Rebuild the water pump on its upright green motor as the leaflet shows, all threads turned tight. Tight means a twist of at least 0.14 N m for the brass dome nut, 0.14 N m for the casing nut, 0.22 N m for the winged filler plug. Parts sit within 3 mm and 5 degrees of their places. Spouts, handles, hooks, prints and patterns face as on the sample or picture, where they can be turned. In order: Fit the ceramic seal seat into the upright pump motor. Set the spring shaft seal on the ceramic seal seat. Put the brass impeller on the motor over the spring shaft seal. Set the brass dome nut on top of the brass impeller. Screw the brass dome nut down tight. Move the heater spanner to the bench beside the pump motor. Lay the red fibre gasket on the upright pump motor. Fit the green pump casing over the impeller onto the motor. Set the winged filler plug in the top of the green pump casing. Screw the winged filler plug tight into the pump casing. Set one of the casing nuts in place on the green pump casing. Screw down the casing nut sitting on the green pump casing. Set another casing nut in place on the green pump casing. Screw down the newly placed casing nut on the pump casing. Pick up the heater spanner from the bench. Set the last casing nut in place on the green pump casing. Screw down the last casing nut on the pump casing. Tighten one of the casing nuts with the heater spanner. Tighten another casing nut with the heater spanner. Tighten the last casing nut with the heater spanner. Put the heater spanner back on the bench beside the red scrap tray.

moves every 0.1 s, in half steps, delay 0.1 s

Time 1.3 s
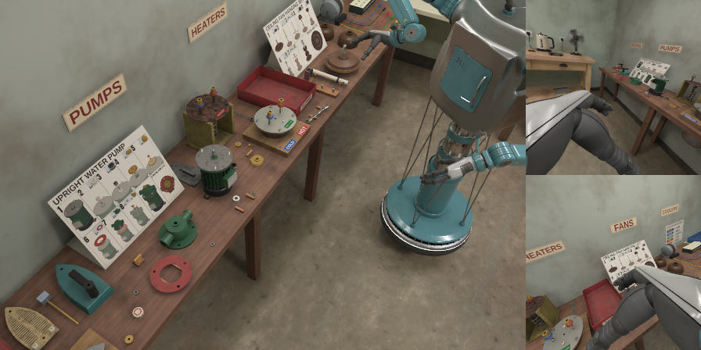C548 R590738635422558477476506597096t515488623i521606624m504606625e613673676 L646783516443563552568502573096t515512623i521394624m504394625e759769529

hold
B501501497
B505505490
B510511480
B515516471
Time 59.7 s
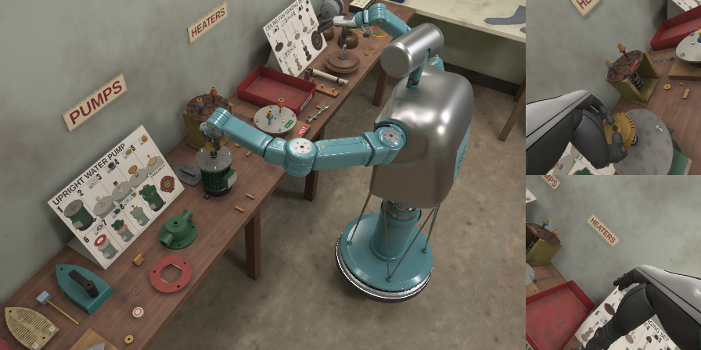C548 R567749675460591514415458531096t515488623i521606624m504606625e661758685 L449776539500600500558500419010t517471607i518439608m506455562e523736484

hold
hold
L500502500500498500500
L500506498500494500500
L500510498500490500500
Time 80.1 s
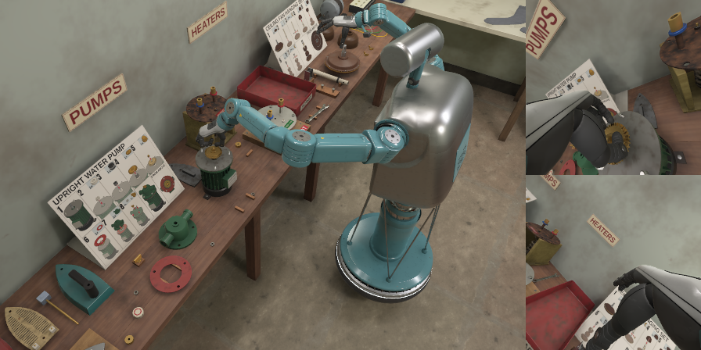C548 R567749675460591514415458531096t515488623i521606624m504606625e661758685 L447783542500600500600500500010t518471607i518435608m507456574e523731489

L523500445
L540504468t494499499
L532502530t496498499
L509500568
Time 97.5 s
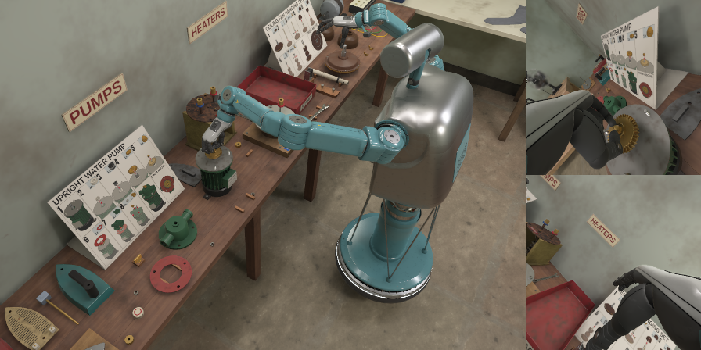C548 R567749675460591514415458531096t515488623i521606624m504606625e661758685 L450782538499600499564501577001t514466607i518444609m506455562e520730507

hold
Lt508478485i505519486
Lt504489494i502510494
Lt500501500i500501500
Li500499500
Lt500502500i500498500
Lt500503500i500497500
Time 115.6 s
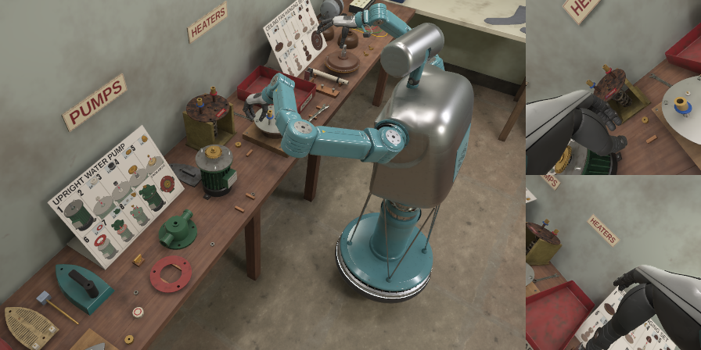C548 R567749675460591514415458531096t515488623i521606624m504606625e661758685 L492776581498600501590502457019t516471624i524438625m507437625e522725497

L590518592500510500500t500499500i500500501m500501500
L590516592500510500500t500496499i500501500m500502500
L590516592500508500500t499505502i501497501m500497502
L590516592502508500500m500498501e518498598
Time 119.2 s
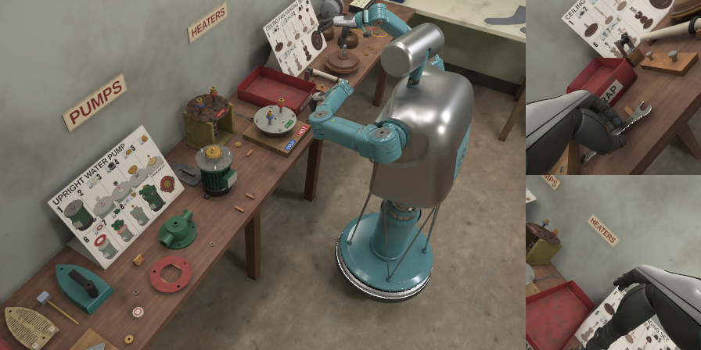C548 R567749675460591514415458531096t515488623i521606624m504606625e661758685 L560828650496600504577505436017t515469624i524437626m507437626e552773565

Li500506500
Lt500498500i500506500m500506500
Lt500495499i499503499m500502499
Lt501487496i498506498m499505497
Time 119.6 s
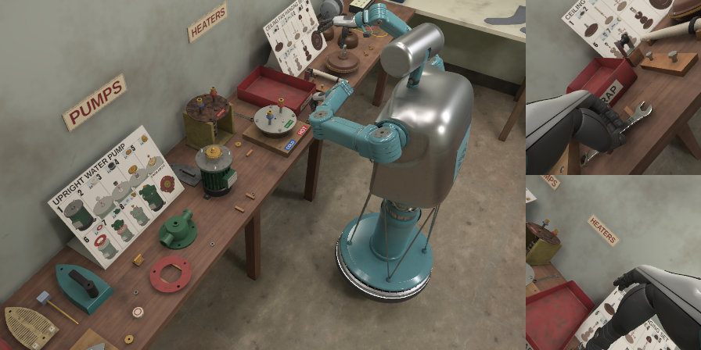C548 R567749675460591514415458531096t515488623i521606624m504606625e661758685 L560828650496600504577505436011t515468625i525442626m507442626e552773565

Lt502478492i498508496m499508495
Lt503478491i498509496m499509495
Lt503478492i498511496m499510495
Lm499511495
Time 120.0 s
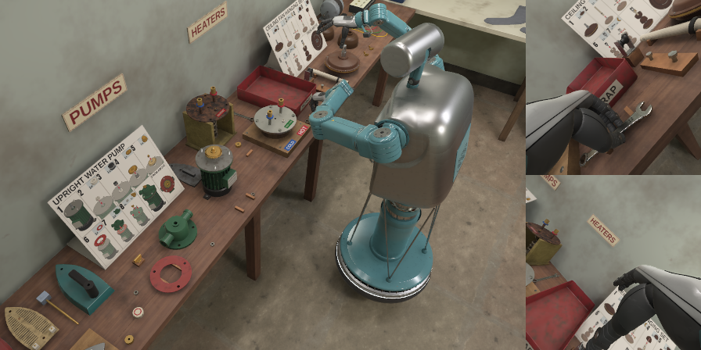C548 R567749675460591514415458531096t515488623i521606624m504606625e661758685 L560828650496600504577505436008t515465624i524442626m506442625e552773565

Li498512496
hold
hold
L500492500
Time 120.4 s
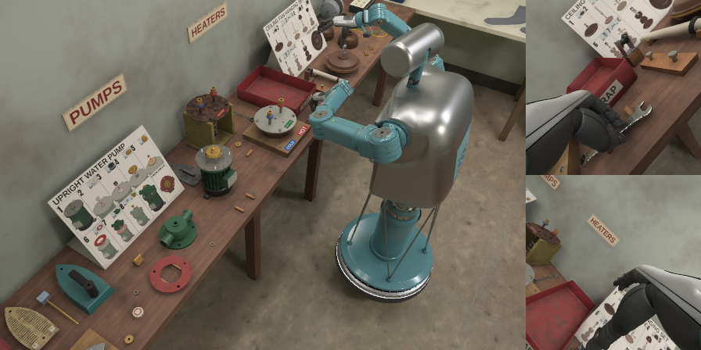C548 R567749675460591514415458531096t515488623i521606624m504606625e661758685 L560828650496600504577505436008t515466624i524443626m506442625e552773564

L502482498
L507470493
L514458488
L512430490
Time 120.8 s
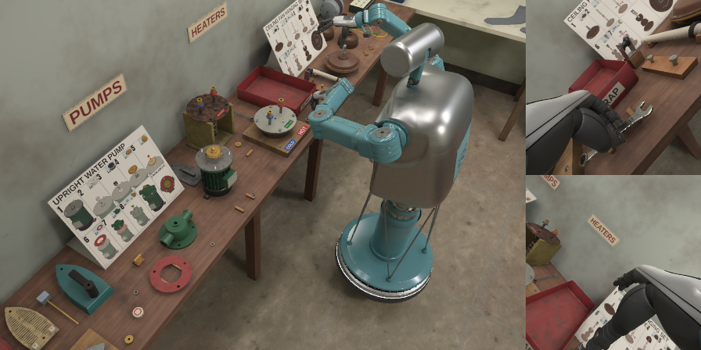C548 R567749675460591514415458531096t515488623i521606624m504606625e661758685 L561825649497600504577505436008t515466624i525443626m506442625e551772564

L507400493498498500500e485450508
L497382491e478418509
L488378486e470394499
L463392464500498500500e452392474
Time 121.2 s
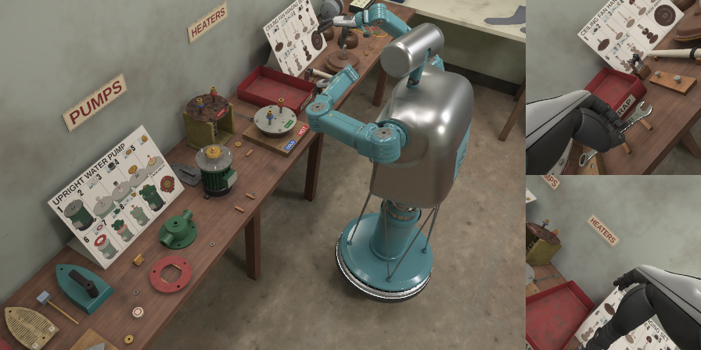C548 R567749675460591514415458531096t515488623i521606624m504606625e661758685 L562805647496600503577505437008t515466624i525443626m506442625e547761565

L441416440e438418445
L424442421498498500500e432454422
L415462411498498500500e432480408
L412476408e437492401
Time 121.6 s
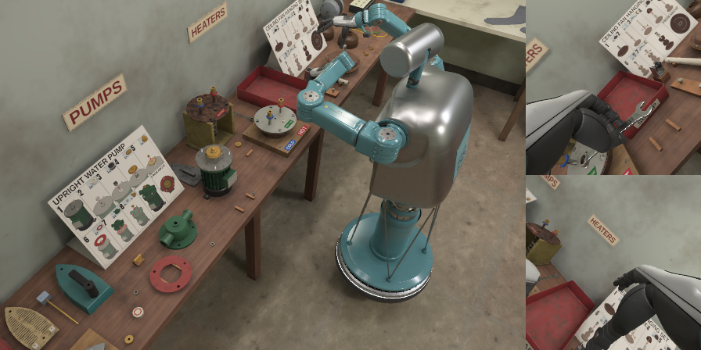C548 R567749675460591514415458531096t515488623i521606624m504606625e661758685 L551786636496600504578505438008t515466624i525443626m506442625e535744555

L412482408500498500500e446496396
L412484408e455498391
L412482407498498500500e465508391
L412482408e475508393
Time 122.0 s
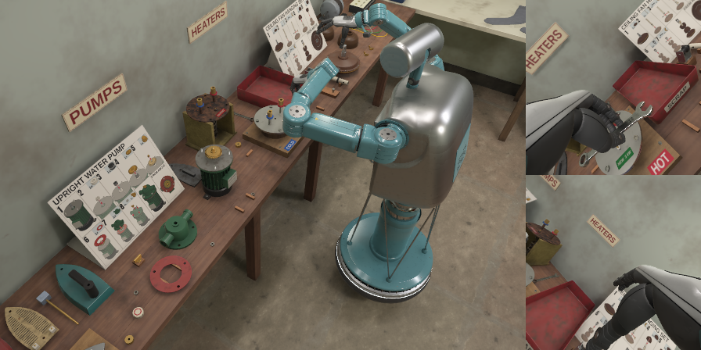C548 R567749675460591514415458531096t515488623i521606624m504606625e661758685 L532782616496600504579506439008t515466624i525443626m506442625e523743532

L412484408498498500500e483504392
L412484408e493500395
L412482408500498500500e501498397
L412482408500498500500e508498402
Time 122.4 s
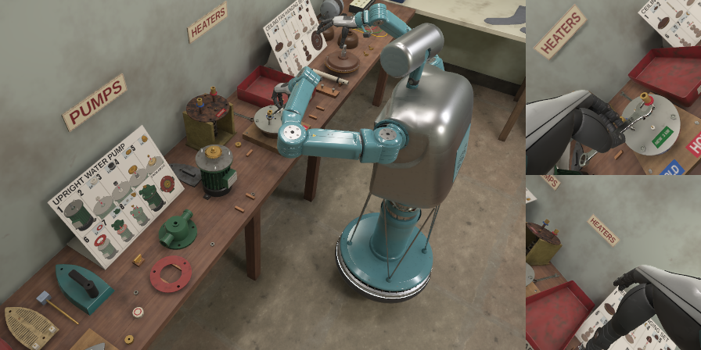C548 R567749675460591514415458531096t515488623i521606624m504606625e661758685 L513778597496600503579505439008t515466624i525443626m506442625e519744509

L412482408e513498411
L412482408498498500500e517496420
L412480408t502479492i497512495m500510496
L414480409500498500500
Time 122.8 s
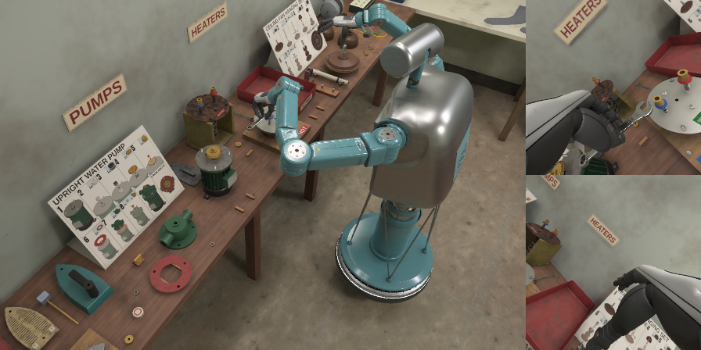C548 R567749675460591514415458531096t515488623i521606624m504606625e661758685 L494774577497600503580504440008t515466624i525443626m506442625e521744489

L414484407500498500500
L412482408500498500500
L412482408
L412482408500498502500
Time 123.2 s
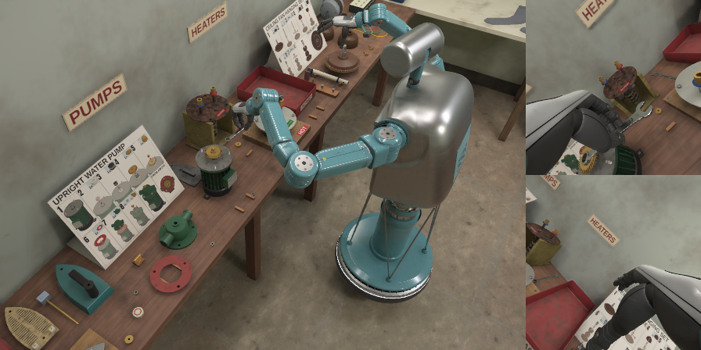C548 R567749675460591514415458531096t515488623i521606624m504606625e661758685 L475770557497600503581504441008t514466624i524443625m507442626e525744478

L412482408e506490487
L412484408498498500500
L414490409
L417510411500498502500
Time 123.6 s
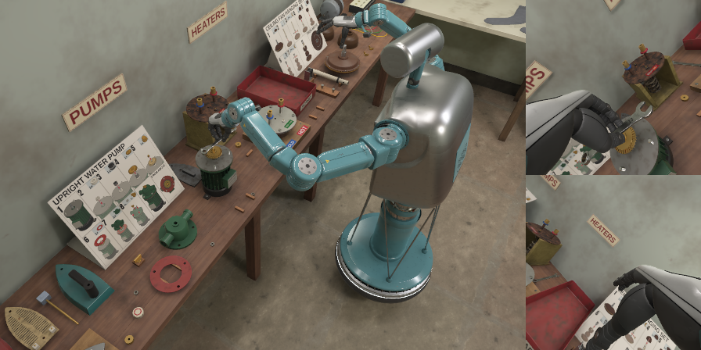C548 R567749675460591514415458531096t515488623i521606624m504606625e661758685 L455767537497600503582504442008t514466624i524443625m507442626e526742475

L424534419
L448556447498498502500
L476566476498498500500
L493548493
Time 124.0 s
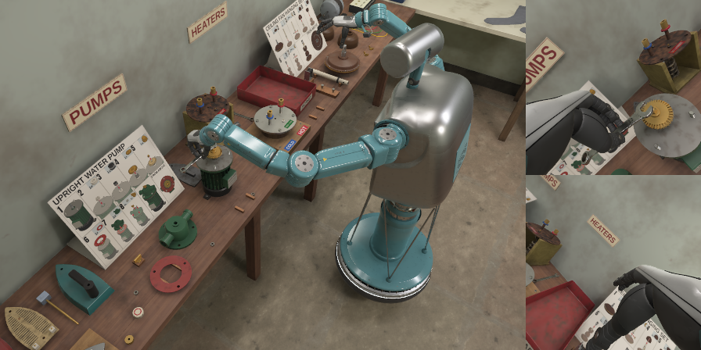C548 R567749675460591514415458531096t515488623i521606624m504606625e661758685 L440773521497600503582504443008t514466624i524443625m507442626e525744479

L498524498
L500508500
hold
hold
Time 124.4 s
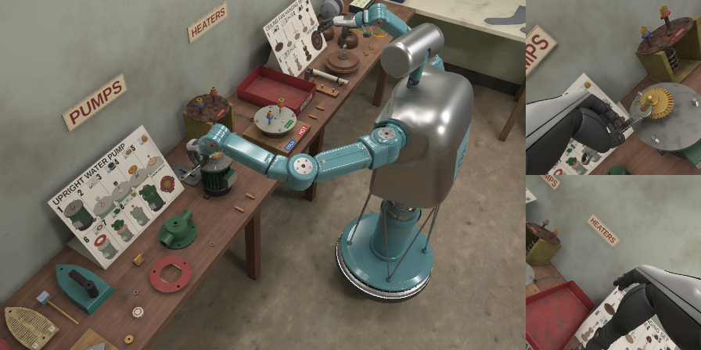C548 R567749675460591514415458531096t515488623i521606624m504606625e661758685 L439780520497600502582504443008t514466624i524443625m507442626e525747479

Lt504479492m499511495
hold
hold
hold
hold
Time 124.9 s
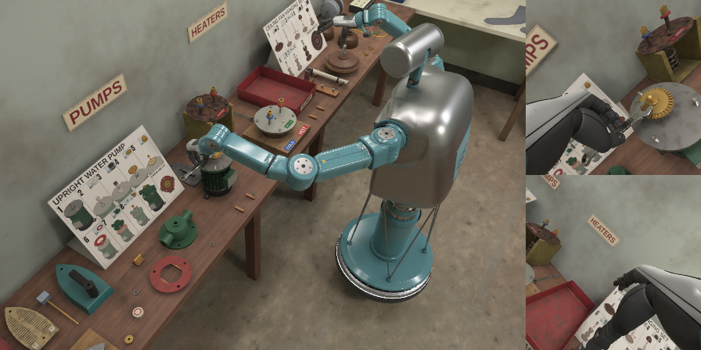C548 R567749675460591514415458531096t515488623i521606624m504606625e661758685 L439780520497600502582504443008t515466624i524443625m507442626e525747479

hold
L501498506504502499500
L500498510507504497500
L500500510
L499502508
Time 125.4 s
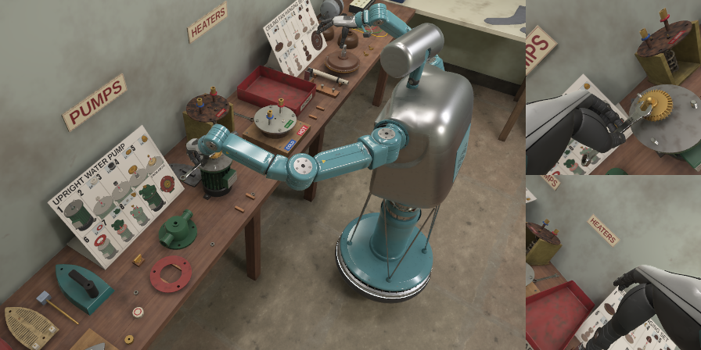C548 R567749675460591514415458531096t515488623i521606624m504606625e661758685 L439780522498600505582504442008t515466624i524443625m507442626e524747479

L504502503
L506502501
L502500500
L497500504
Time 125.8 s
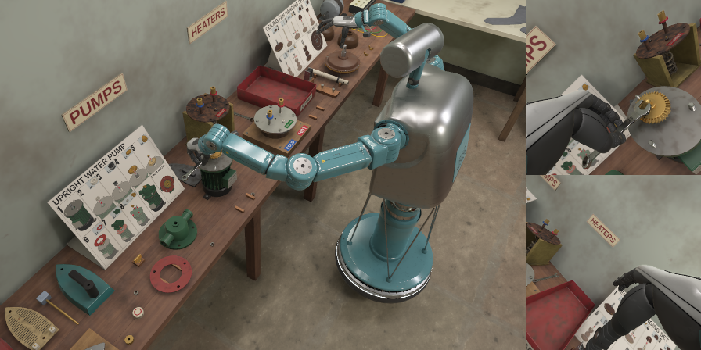C548 R567749675460591514415458531096t515488623i521606624m504606625e661758685 L440780523498600505582504442008t516466624i524443625m507443626e524747479

L499500504
L504498503
L504498501
L501500504
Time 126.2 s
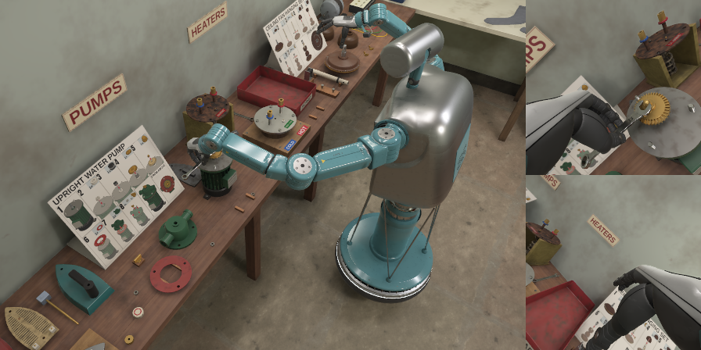C548 R567749675460591514415458531096t515488623i521606624m504606625e661758685 L440780523498600505581504442008t516466624i524443625m507443626e524747479

L501500506
L501500508
L503498507
L503498507500502500500i498511496
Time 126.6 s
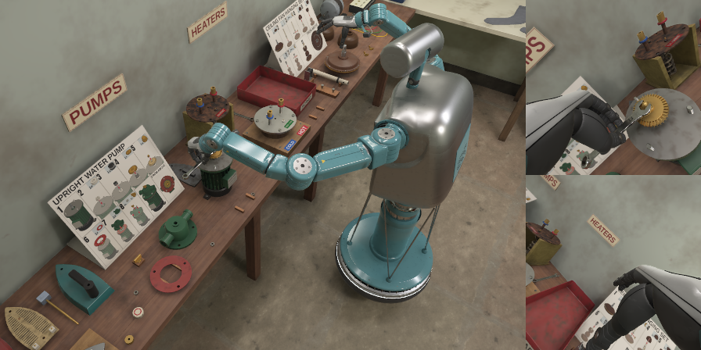C548 R567749675460591514415458531096t515488623i521606624m504606625e661758685 L440780524498600505581504442008t516466624i524443625m507443626e524747480

L499500506500508500500
L492500509502516500500
L488498510500526500500
L486498514500530500500
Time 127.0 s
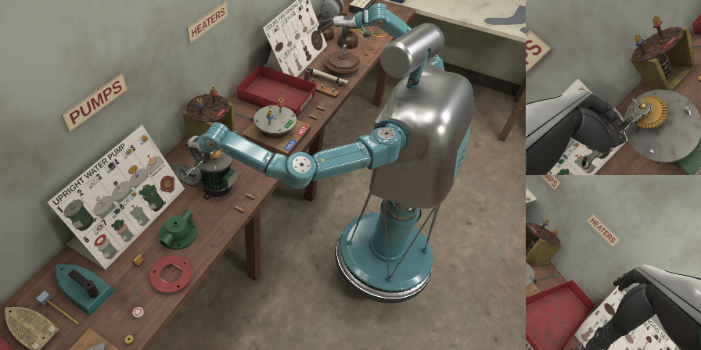C548 R567749675460591514415458531096t515488623i521606624m504606625e661758685 L440780526499600506578505438008t516466624i525443626m507443626e523747482

L490500511500520500500
L495500505500508500500
Lt501477492m499508496
L499500504
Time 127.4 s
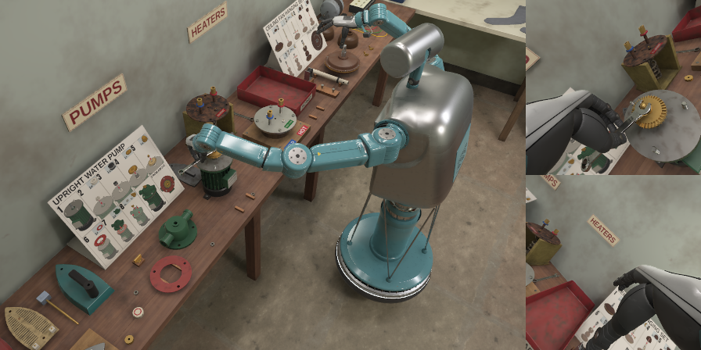C548 R567749675460591514415458531096t515488623i521606624m504606625e661758685 L438780527500600506568504427008t517467625i525443625m507444625e521746490

hold
hold
L500498500500494500500
L503500496500488500500
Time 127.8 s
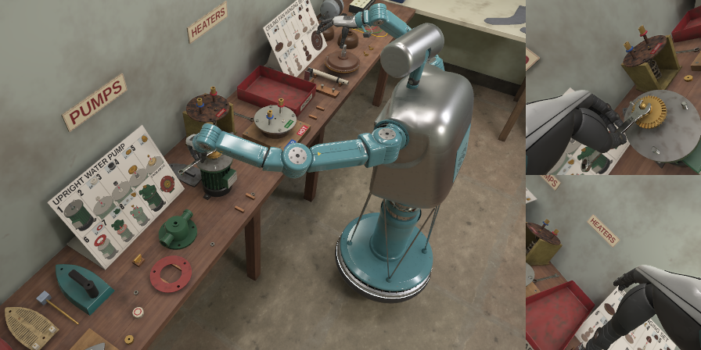C548 R567749675460591514415458531096t515488623i521606624m504606625e661758685 L438780527500600506568504427008t516467625i525444625m507444625e521746490

L503500494
L499500494
L495500491
L494500487
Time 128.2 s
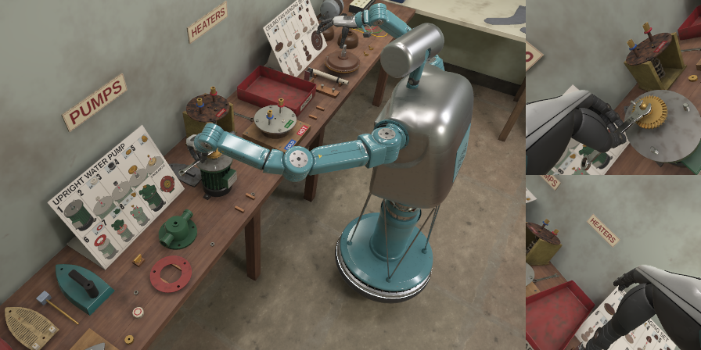C548 R567749675460591514415458531096t515488623i521606624m504606625e661758685 L439780526500600506572504431008t516467625i525443626m507444625e522746487

L492498485
L492498485
L494496489
L494496489
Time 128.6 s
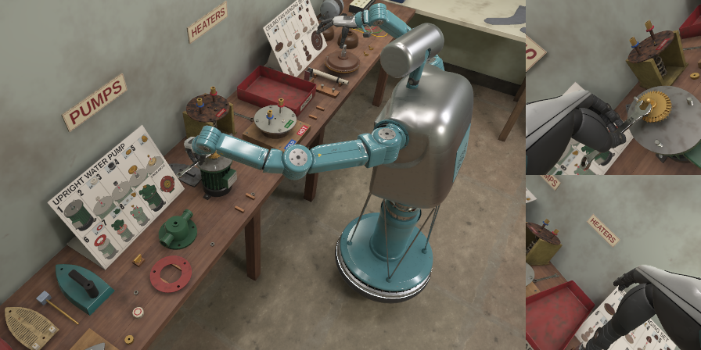C548 R567749675460591514415458531096t515488623i521606624m504606625e661758685 L437780523500600506572504431008t516466625i525443626m507443626e521746489

L497496493
hold
hold
hold
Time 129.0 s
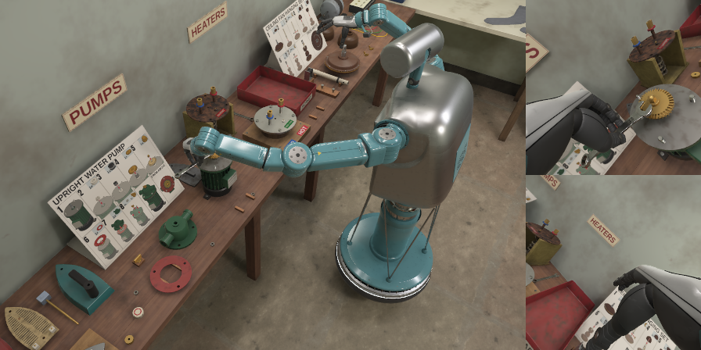C548 R567749675460591514415458531096t515488623i521606624m504606625e661758685 L436779522500600506572504431008t515466625i525443626m507443626e521745490

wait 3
L497494495500498502500
L495484491
L497470491500498500500
L507462497500496500500e504478488
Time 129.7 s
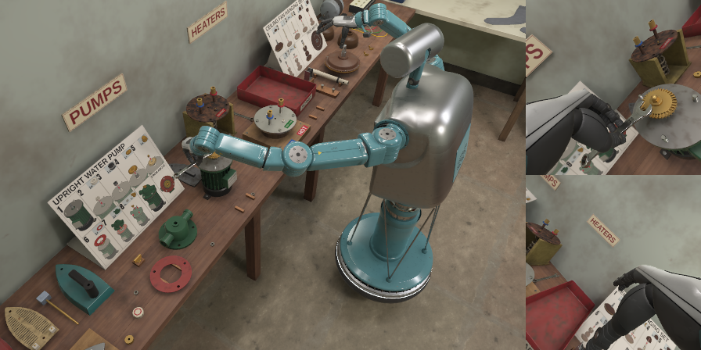C548 R567749675460591514415458531096t515488623i521606624m504606625e661758685 L436777521499600506573505431008t515466625i525443626m507443626e521744490

L525468508500494502500
L548480516500494502500
L558488520500494500500
L565490525
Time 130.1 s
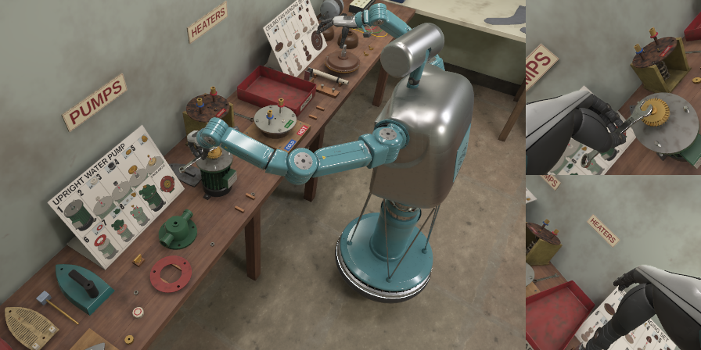C548 R567749675460591514415458531096t515488623i521606624m504606625e661758685 L442771523497600505575505434008t515466625i525443626m507443626e524743481

L586490534500496500500
L608492544500494500500
L624494549500492500500
L626494549500492500500
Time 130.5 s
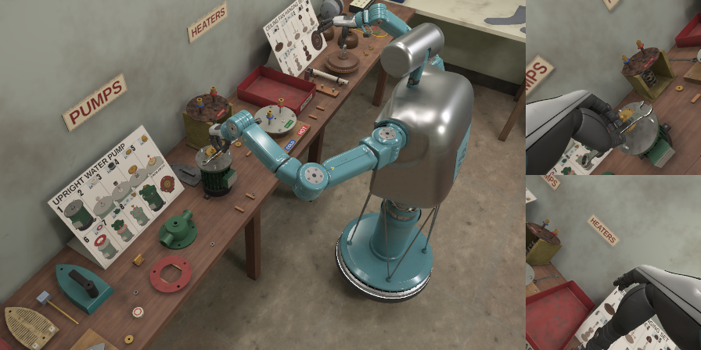C548 R567749675460591514415458531096t515488623i521606624m504606625e661758685 L462769530497600505578505438008t515466625i525443626m507443626e531744467

L626496549498492500500
L625498551498492500500
L623502551500492500500
L614508545500492498500e498492502
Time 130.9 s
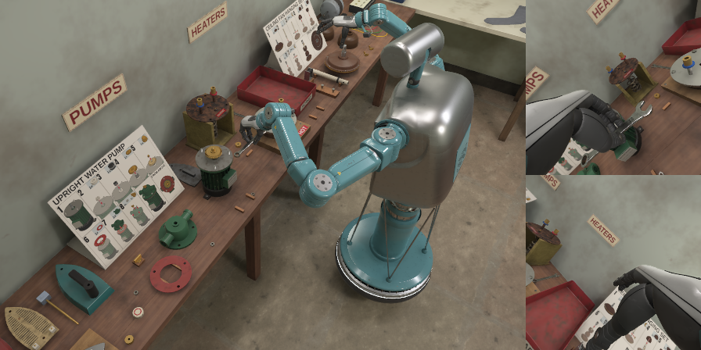C548 R567749675460591514415458531096t515488623i521606624m504606625e661758685 L489769540495600503582506443008t515466625i525443626m507443626e536744460

L582522532500492498500
L547530520500494500500
L521522509500496500500
hold
